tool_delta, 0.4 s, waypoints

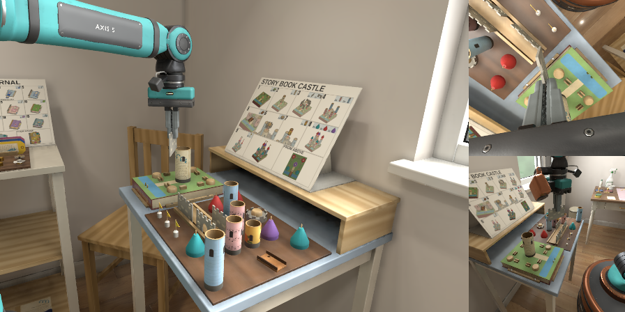R -155 188 806, 1 100 0, -100 1 1, 3. Camera 415, 1 29 96, 100 -4 0

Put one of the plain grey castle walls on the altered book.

R383549491500500556502
